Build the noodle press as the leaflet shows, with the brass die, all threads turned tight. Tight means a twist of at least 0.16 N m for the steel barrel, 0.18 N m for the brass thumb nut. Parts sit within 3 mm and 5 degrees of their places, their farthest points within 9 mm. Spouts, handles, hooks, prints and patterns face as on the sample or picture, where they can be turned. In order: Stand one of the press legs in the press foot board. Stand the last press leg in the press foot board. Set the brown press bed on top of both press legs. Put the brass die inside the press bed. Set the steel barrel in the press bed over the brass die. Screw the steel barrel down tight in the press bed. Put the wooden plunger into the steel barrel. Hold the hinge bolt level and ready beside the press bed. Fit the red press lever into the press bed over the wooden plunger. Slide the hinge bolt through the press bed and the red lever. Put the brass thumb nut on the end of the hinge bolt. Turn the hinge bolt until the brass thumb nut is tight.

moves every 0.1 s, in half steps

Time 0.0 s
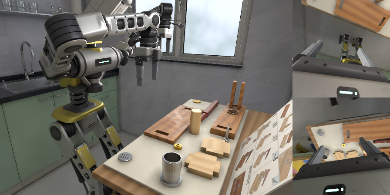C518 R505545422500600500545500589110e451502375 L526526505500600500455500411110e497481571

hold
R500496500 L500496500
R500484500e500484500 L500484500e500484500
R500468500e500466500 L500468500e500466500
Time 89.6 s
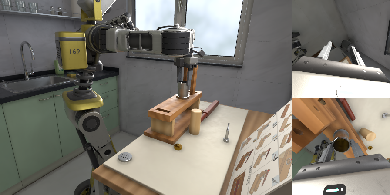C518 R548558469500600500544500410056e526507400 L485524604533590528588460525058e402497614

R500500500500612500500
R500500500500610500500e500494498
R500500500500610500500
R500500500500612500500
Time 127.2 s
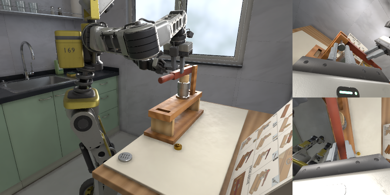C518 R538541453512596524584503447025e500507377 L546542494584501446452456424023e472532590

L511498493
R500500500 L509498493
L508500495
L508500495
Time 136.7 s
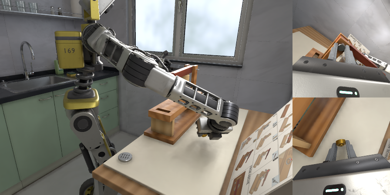C518 R562597415497571571600499505028e499526380 L553542489584501446452456424023e477532584

R500516500
R500520500
R498522500
R498520500
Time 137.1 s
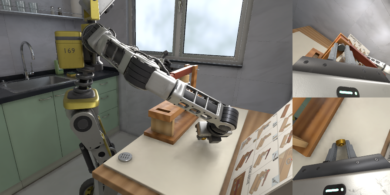C518 R562601416496571571600499506028e500529381 L553542489584501446452456424023e477532584

R500514500
R500508498
R500504498
R500502500502500500510
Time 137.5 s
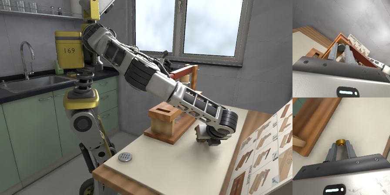C518 R562603415496571571600499506028e500530382 L553542489584501446452456424023e477532584

hold
hold
hold
hold
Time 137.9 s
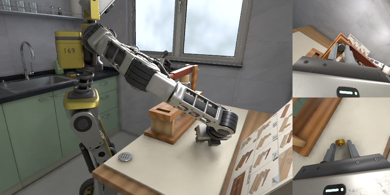C518 R561603415496570571600499506038e501530382 L553542489584501446452456424023e477532584

hold
R502500500494500500500
R502500500486500501500
R500498498474500500500
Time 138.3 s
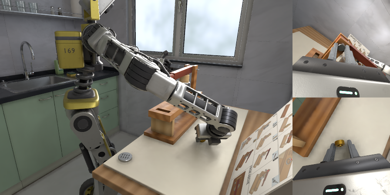C518 R562603416496574568600500506038e500529382 L553542489584501446452456424023e477532584

R500498496462500499500
R500498498456500499500
R500498500452500498500
R500500502452500496500
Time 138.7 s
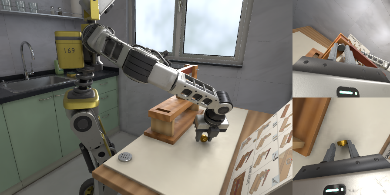C518 R561602415496591541600501506038e499522379 L553542489584501446452456424023e477532584

R502502502452500496500
R502502502454500498500
R502500504458500497500
R500500504470500498500
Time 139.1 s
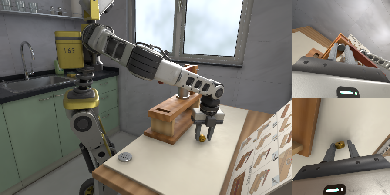C518 R562602416499600508600501506038e503521381 L553542489584501446452456424023e477532584

R500502502482502499500
R500502500490502499500
hold
hold
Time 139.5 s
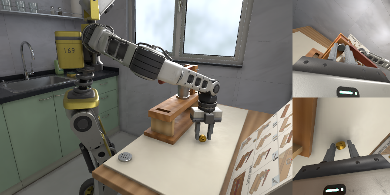C518 R562602417500600499600500505038e504521382 L553542489584501446452456424023e477532584

hold
R498504500
R498508498502500500500
R498508498
hold
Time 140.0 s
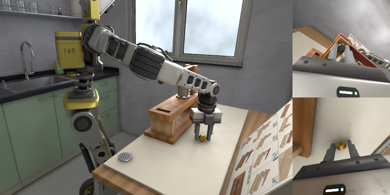C518 R561604416500600500600500505038e504522382 L553542489584501446452456424023e477532584

R500502500
R500502500500500500462
hold
hold
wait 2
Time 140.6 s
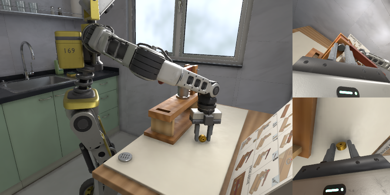C518 R561604416500600500600500505035e504522382 L553542489584501446452456424023e477532584

hold
hold
hold
R500490500
R500476502
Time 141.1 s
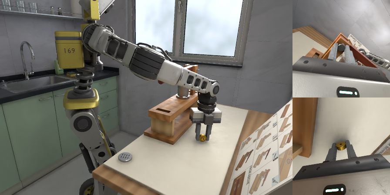C518 R561602417500600500600500505029e504522382 L553542489584501446452456424023e477532584

R505458512504512498500
R508444525506528498500
R513436545510548497500
R515436561514564495500
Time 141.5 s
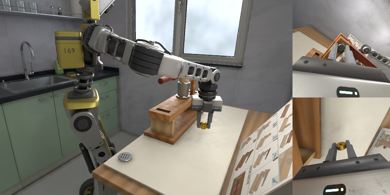C518 R563590424503600506598498478029e503519381 L553542489584501446452456424023e477532584

R517436569516572495500
R518438574520576498500e515488511
R520438576522578502500
R520438574524578504500
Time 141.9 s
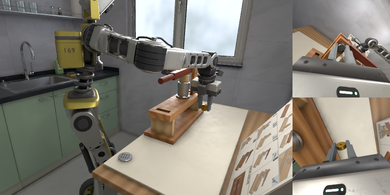C518 R567576440510598517570505429029e506517383 L553542489584501446452456424023e477532584

R518436574524576504500
R519436572526576506500
R519436572527574510500
R519436572529574512500
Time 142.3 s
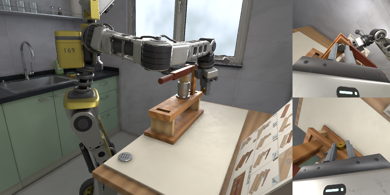C518 R571562456518594528521525405029e511516388 L553542489584501446452456424023e477532584

R518436574531574512500
R518436574531572514500
R519438572533570519500
R515442567531564518500e522486528
